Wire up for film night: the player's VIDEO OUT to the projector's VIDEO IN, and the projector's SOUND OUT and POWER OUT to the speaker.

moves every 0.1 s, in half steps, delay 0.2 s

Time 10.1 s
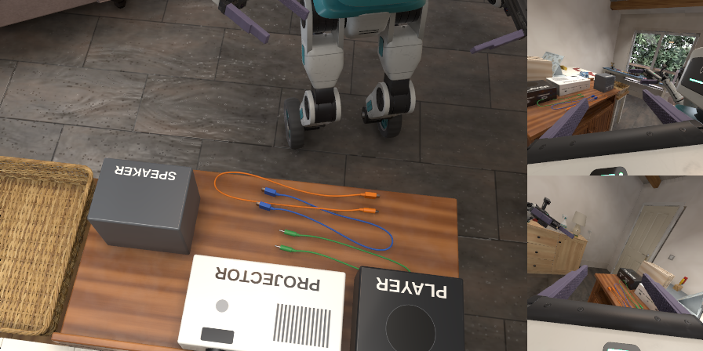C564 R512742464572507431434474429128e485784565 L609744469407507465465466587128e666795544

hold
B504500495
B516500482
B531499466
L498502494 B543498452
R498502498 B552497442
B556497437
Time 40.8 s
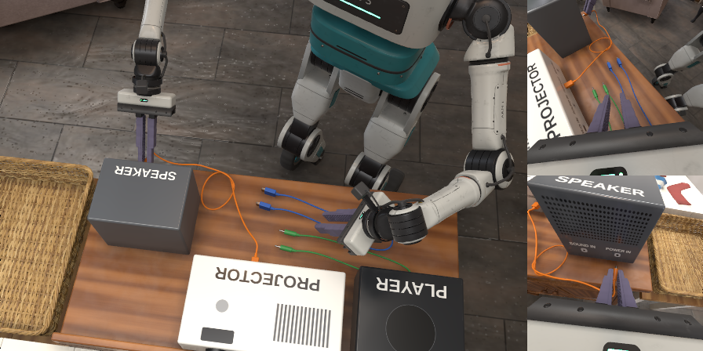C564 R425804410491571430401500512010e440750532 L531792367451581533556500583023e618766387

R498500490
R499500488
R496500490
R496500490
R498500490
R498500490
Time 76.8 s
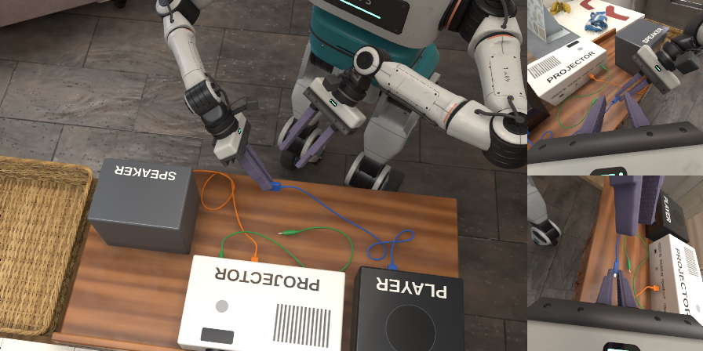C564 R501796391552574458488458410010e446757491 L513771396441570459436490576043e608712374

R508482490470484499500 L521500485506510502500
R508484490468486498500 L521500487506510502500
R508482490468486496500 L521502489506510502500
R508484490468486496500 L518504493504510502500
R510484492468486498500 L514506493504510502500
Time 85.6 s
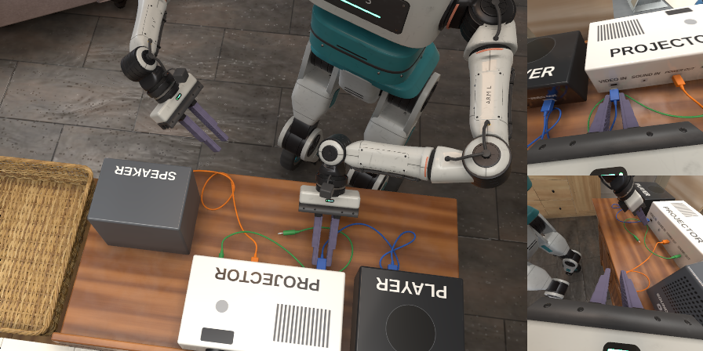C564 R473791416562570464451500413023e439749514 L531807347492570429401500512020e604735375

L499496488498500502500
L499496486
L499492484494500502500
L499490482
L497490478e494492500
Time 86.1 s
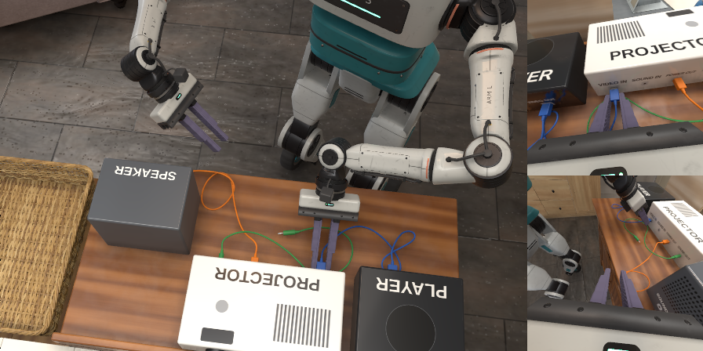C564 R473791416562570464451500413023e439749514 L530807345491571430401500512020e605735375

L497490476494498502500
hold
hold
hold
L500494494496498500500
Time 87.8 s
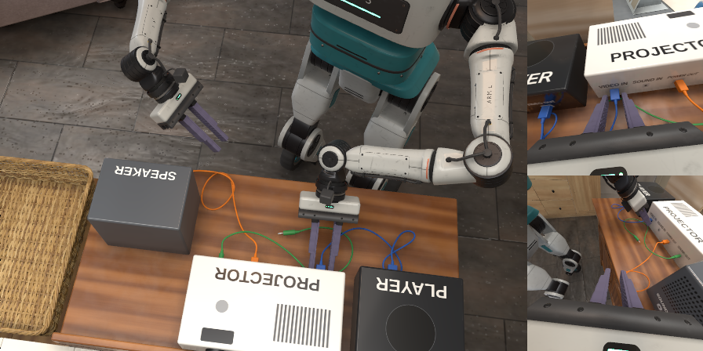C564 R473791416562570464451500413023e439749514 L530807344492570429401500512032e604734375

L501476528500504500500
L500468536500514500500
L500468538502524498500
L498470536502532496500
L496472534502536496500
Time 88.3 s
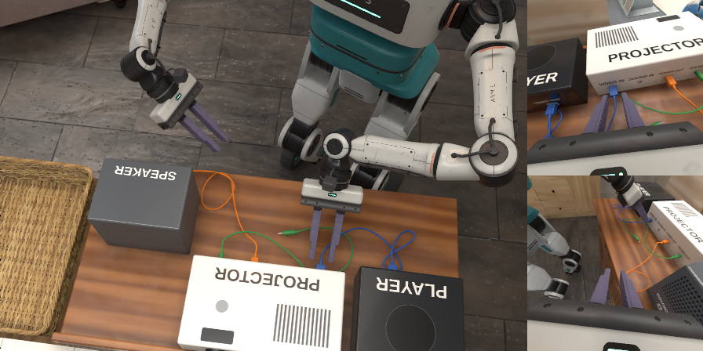C564 R473791416562570464451500413023e439749514 L530802350486570430402500519032e606732374

L497476530502536498490e544472498
L497480528502536498500e544472500
L497484526502536498500
L497488524502534498500
L495490522502536498500
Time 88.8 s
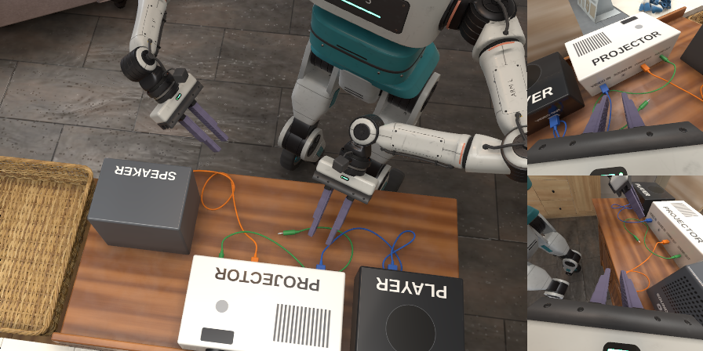C564 R473791416563570464451500413023e439749514 L529795359465572439414502551032e618725373

L493494520504536498500
L493500518504536498500
L493502516502536498500
Re500502500 L491504514502536498500e526482507
L489510514502536498500
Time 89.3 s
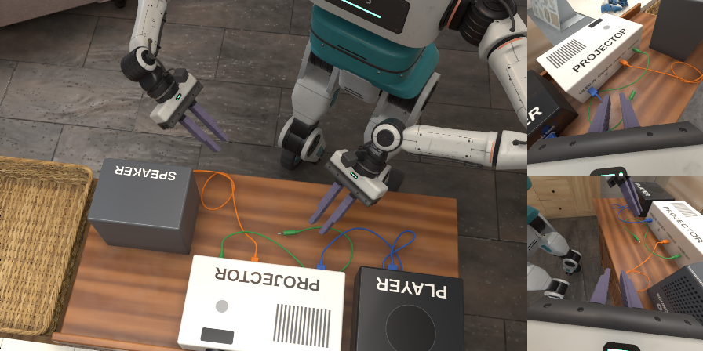C564 R473791416562570464451500413023e439749514 L528794365449574456437502578022e631722375

L489514512502534498500
L490516510502534498500
L487520511502536498500
L483524511502536498500
L484524507502532498500
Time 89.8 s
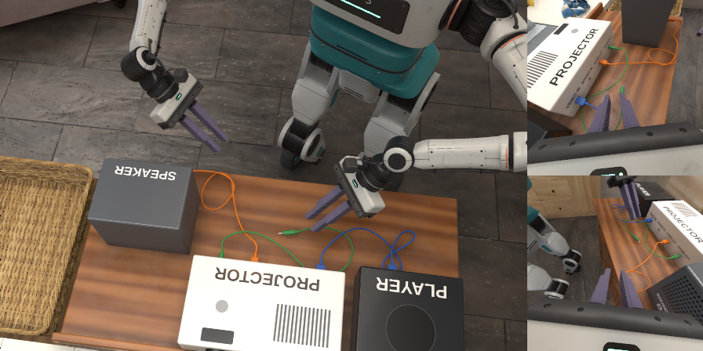C564 R473791416562570464451500413023e439749514 L525797368439576477466501594022e636718377

L488520503502526498500
L492514504500518498500e486500497
Re498496500 Le498508498
hold
hold
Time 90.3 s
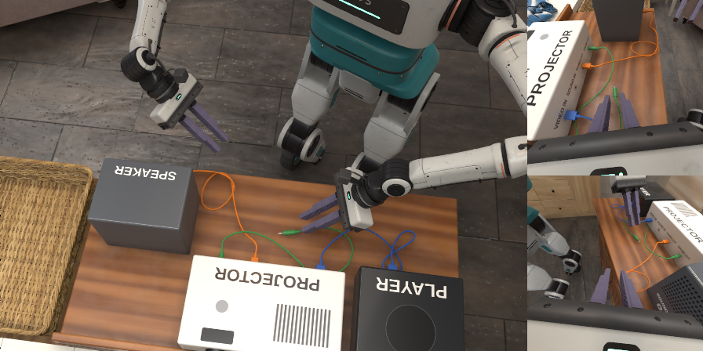C564 R473791416562570465451500413023e439750514 L521802370436577493490500599022e631715376

hold
L500502500
hold
L500502500
hold
hold
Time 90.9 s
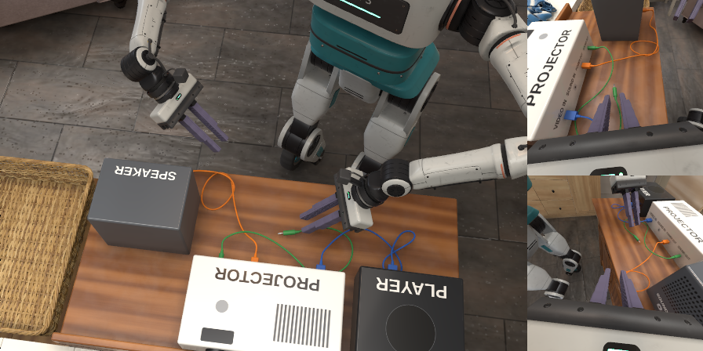C564 R473791416562570465451500413023e438749514 L521802370436577493490500599022e631716376

hold
L486512497
L472524497502502502500
L466532496
L470534497
L478528497
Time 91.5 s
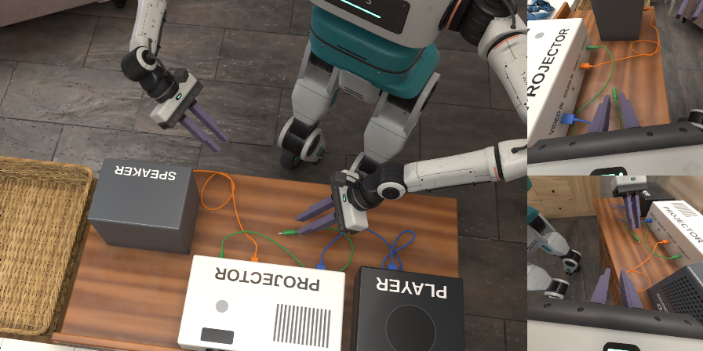C564 R473791416562570464451500413023e438749514 L518805369436577494490500600022e627717375

L488520497
L496510500
hold
L500500500
L500500500500500500478
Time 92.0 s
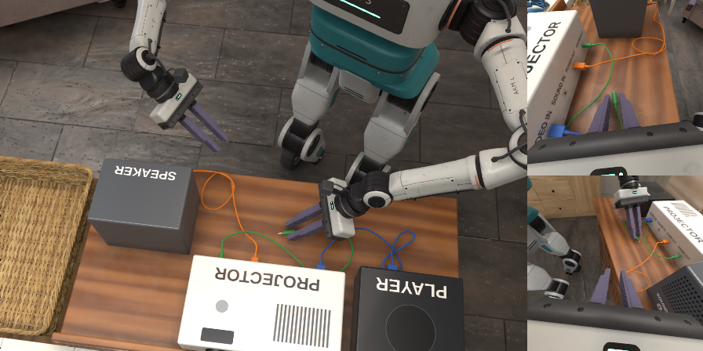C564 R473791416562570465451500413023e438749514 L513812369436576494491499600022e621722374

hold
hold
hold
hold
hold
hold
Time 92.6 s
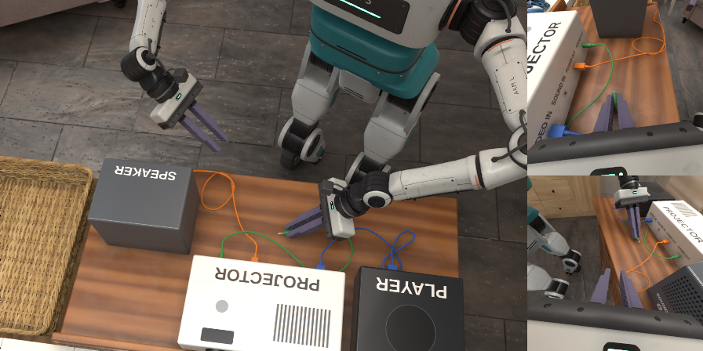C564 R473791416562570464451500413023e438749514 L513812369436576494491499600010e621722374

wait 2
L500498498
hold
L500500500
hold
L500498500
Re500500500 L500480500e500482500
L500462500e502466502
Re500500500 L500444500e510462502
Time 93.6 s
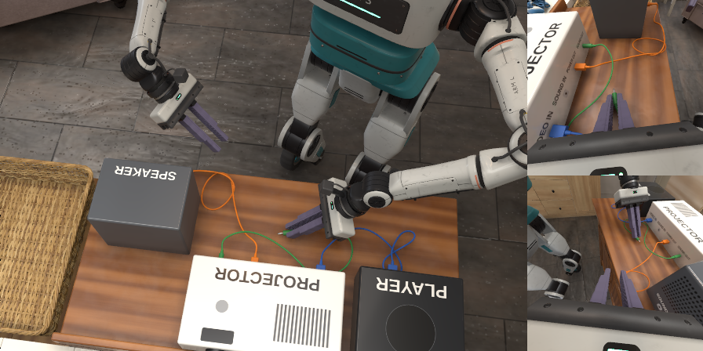C564 R473791416562570465451500413023e438749514 L513811368436576494491499600010e621722374

L500434502
L500440500
L500458502
L500476500
hold
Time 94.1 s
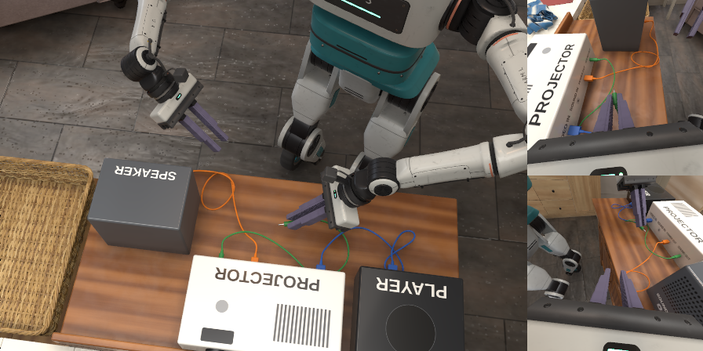C564 R473791416562570464451500413023e438749514 L513796368435576494491500600010e624713375

hold
hold
B500500496
B500500486
B500500473
R498500502 L496500502 B500500459
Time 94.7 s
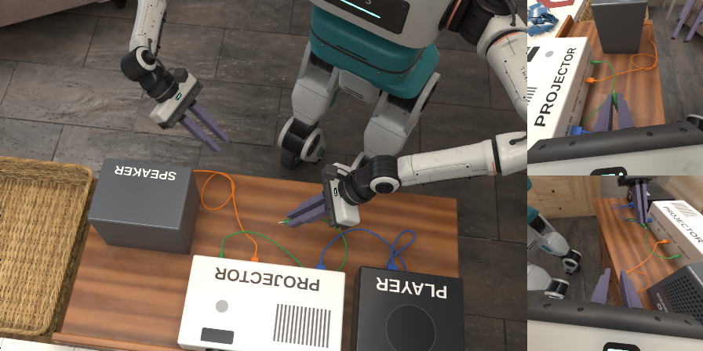C564 R472791416562570464450500413023e438749515 L513794369435576495491499600010e625712375

B500500447
B500500438
R500500502 B500500433
B500500430
B500500430
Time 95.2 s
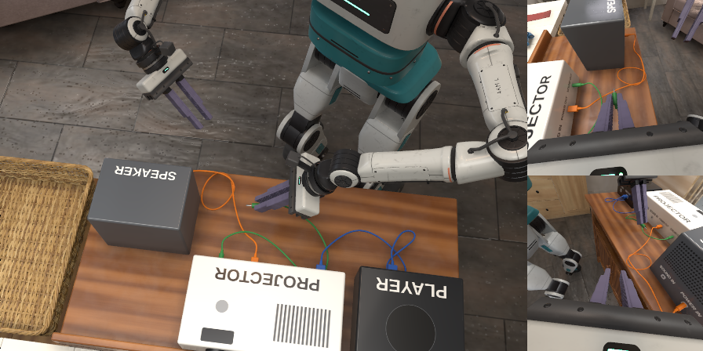C564 R460791434555570454436500423023e444749537 L492794380436576506508499600010e603712367

B500500433
B500500440
B500500450
B500500461
R500500498 B500500474
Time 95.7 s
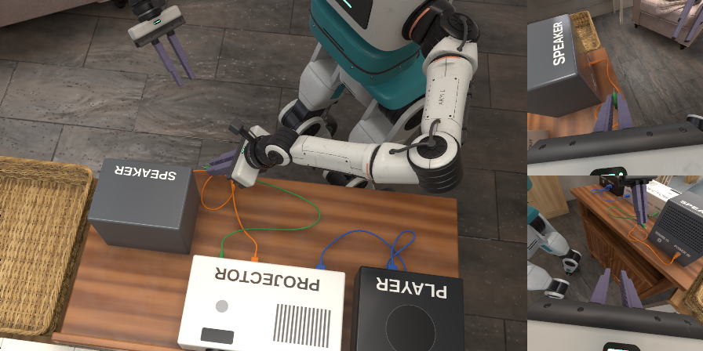C564 R448791464541570441418500442023e459749568 L465794404439576522534499594010e569712362

B500500488
R500500496 L502500498
hold
hold
hold
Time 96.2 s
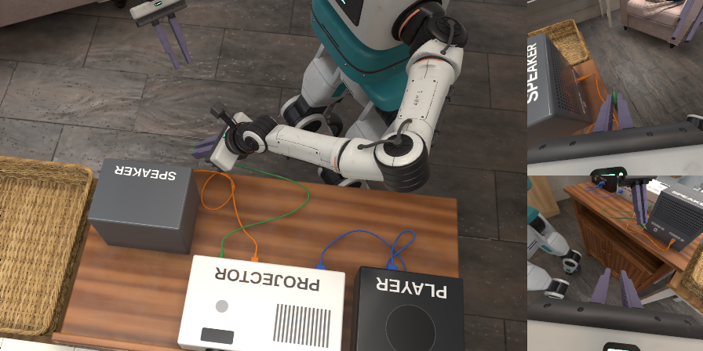C564 R446791474536569438414500449023e466749577 L458794413441576527542500591010e558712363

L498496500500490500500
L496490498500480500500
L494486500500472500500
L494484502500466500500
L492484502500462500500
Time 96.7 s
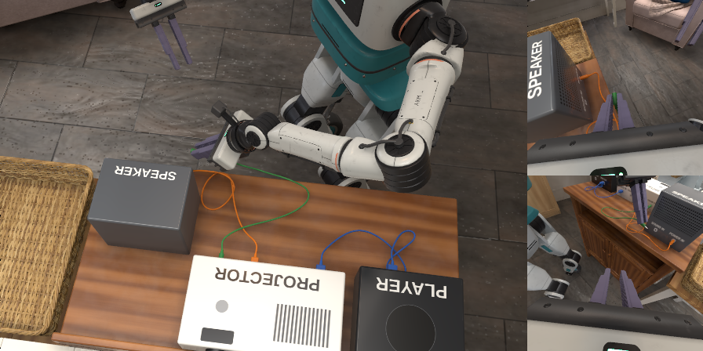C564 R446791474536570438414500449023e466749576 L458793413439576523535499594010e558711363

L490486504500462500500
L490488508500462500500e461502518
L492490510500462500500e455496524
L492492510500462500500
L489494512500462500500
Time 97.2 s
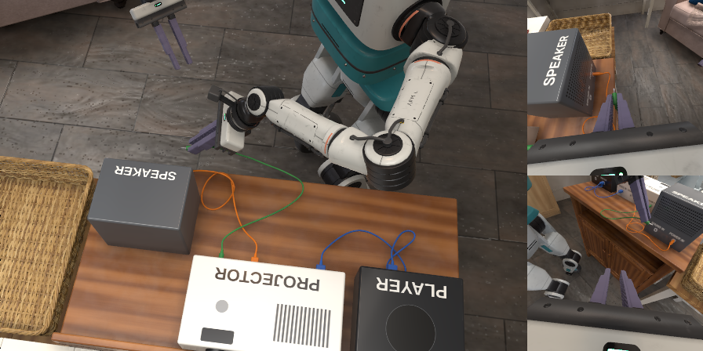C564 R446791474536570438414500449023e466749576 L455789414436576501500499600010e552713365

L491498512500462500500
L492498510500464500500
L492500510500464500500
L492502510500462500500
L492506508500462500500e450502550
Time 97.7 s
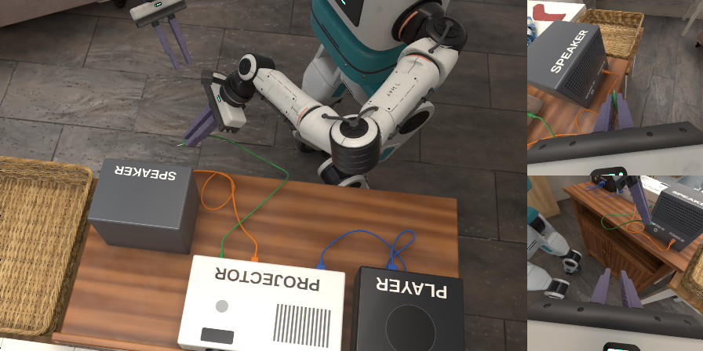C564 R446791474536570438414500449023e466749576 L453788417439576478465499594010e537715374

L492508506500464500500e456504548
L492510504500464500500
L492512502500462500500
L492512498500462500500
L494516494500464500500
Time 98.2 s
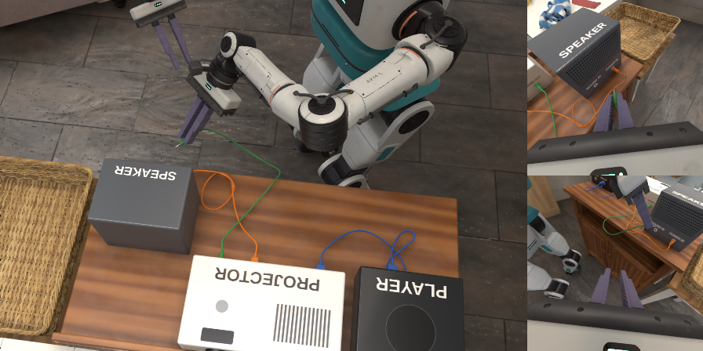C564 R446791474536570438414500449023e466749576 L451789418451577458434499575010e524717387

L494518490500464500500
L495522486500464500500
L493524480500464500500
L495526474500464500500
L495530470500464500500
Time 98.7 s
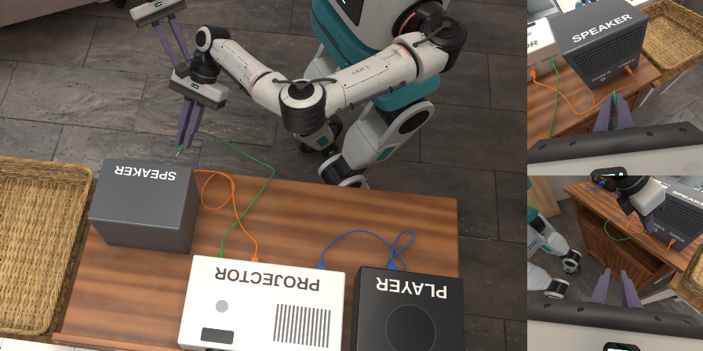C564 R446791474536570438414500449023e466749576 L449794416470577443411500546010e516723399

L496532464498466500500
L496530464498474500500
L496524468500486502500
L497514480
L500504492500498500500
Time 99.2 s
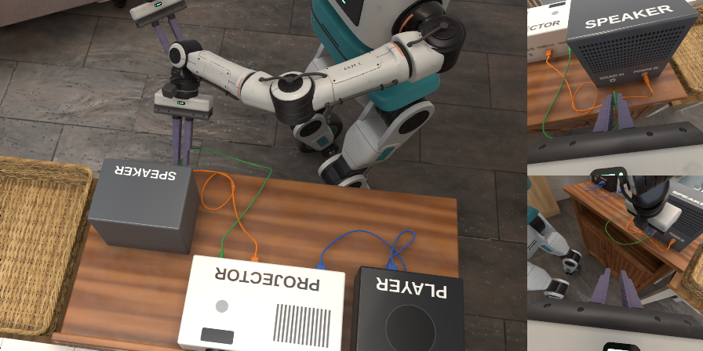C564 R446791474536570438414500449023e466749576 L447802407491576436401501515010e513731408

L500500500
hold
L500500500
L498500496
L496502492500502500500
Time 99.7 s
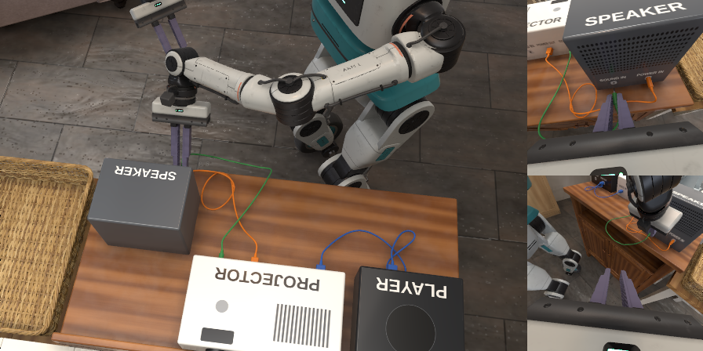C564 R446791474536570438414500449023e466749576 L447804405492577436401500512010e513732408

L496502490
L498500490
L498500490
L498500490
L499500488
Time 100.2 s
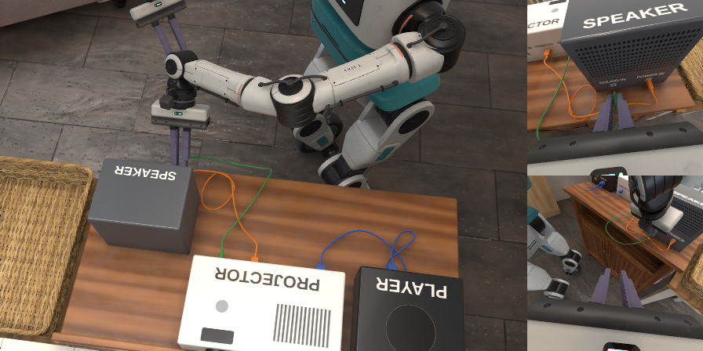C564 R446791474536570438414500449023e466749576 L447804403492577436401500513010e514732407

L499498488
L498498490
L498500490
L497498488
L497496486498500502500
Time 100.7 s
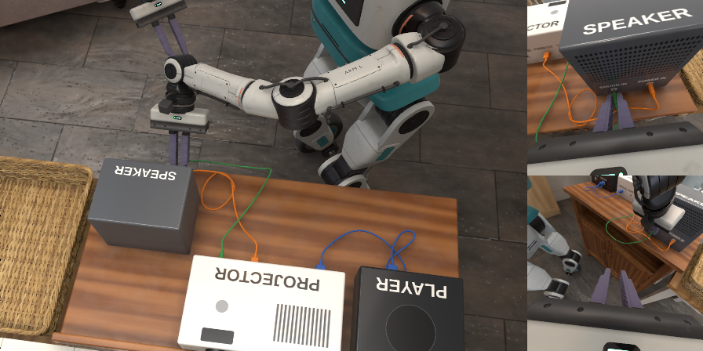C564 R446791474536570438414500449023e466749576 L446804400491577436401500514011e514732406

L497494482494500502500
L497494482494500502500
L497492480
L495494478
L495494476494498502500
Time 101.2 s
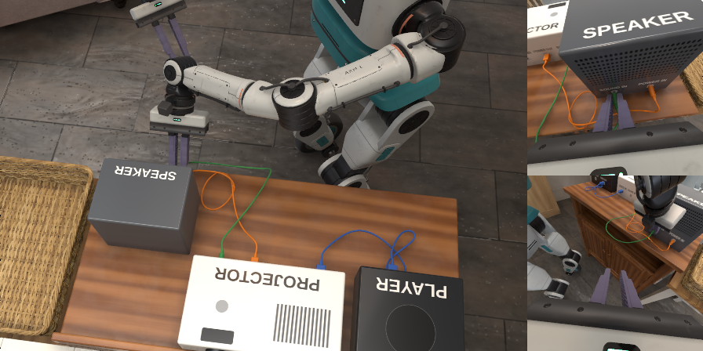C564 R446791474536570438414500449023e466749576 L446804398491576436401500514011e514731405

hold
hold
L497496480
L499498484
L499500488496500502500
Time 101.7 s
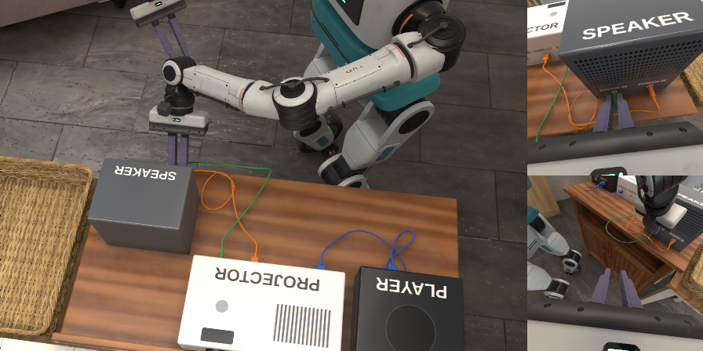C564 R446791474536570438414500449023e466749576 L446804398492577437401501514011e514731405

L500502490
L501500488
L499498484
L499498480496498500500
L497498476
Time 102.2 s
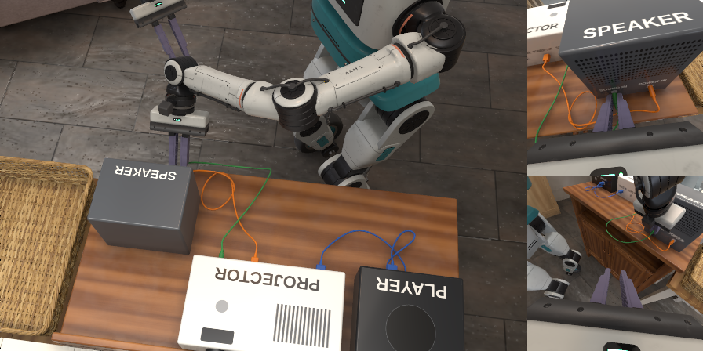C564 R446791474536570438414500449023e466749576 L446804398491576436401500514011e514731405

L497498474
L497498470
L497498470
hold
hold
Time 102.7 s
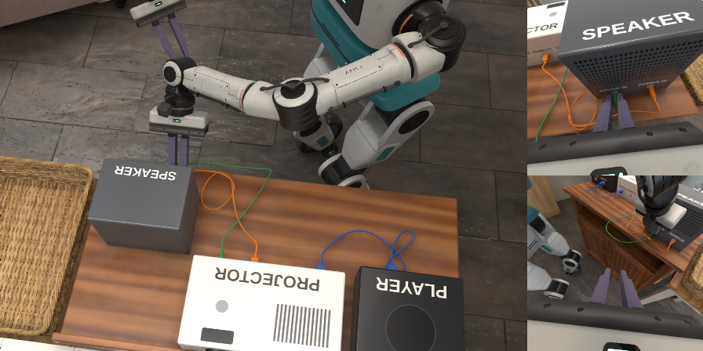C564 R446791474536569438414500449023e466749576 L446804398491577437401501514011e515731405

hold
L498498492498500502500
L500500502500500500500
L500500504
L500500504
hold
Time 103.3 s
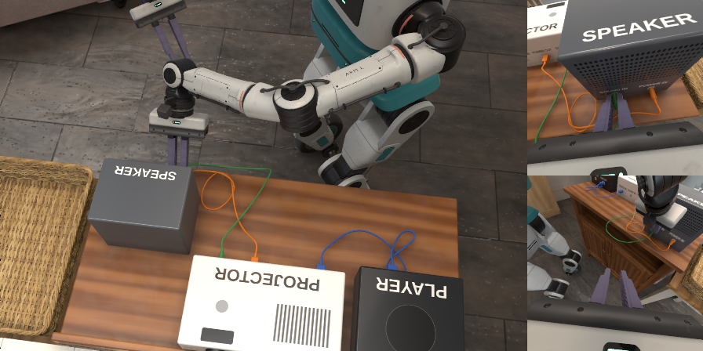C564 R446791474536570438414500449023e466749576 L446804397491577437401500514011e515731404

hold
L500500504502502500512
hold
hold
L500500506500500500500
L500500502
